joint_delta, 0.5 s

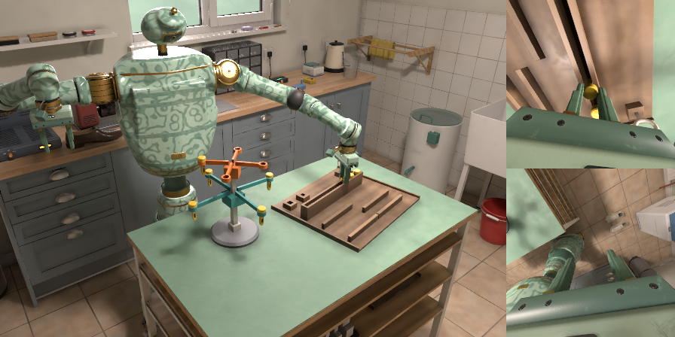R joints 100 81 -72 119 162 -145 98, 336 -394 368, -1 0 -100, 1 -100 0, 60. L joints 32 65 -29 64 100 -98 -78, 403 609 78, 0 0 -100, -100 9 0, 25. Torso joints 430. Base. Camera 1648 -263 904, -83 32 -47, 36 93 -1

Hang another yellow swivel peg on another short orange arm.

R500500500500500500500500 L508523503529528468527475 B500500500
